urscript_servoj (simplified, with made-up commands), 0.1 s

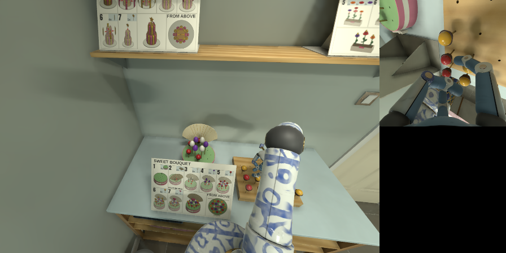R joints 12 51 -25 83 38 82 69, 495 -130 957, -18 50 -84, -52 -78 -35, 48, tips 0 28 103, 29 17 147, -29 17 146. Torso joints 593. Base. Camera 25 161 1628, 76 10 -64, 12 -99 0
servoj([0.2129, 0.8837, -0.4367, 1.4439, 0.6690, 1.4298, 1.2108])
rq_move(169)
set_thumb([0.000, 0.028, 0.103])
set_index([0.029, 0.017, 0.147])
set_middle([-0.029, 0.017, 0.146])
set_torso([0.593])
set_base([0.000, 0.000, 0.0000])

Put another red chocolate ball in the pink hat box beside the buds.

servoj([0.2046, 0.8821, -0.4337, 1.4692, 0.6733, 1.4060, 1.2043])
set_thumb([0.000, 0.029, 0.103])
set_middle([-0.030, 0.017, 0.147])
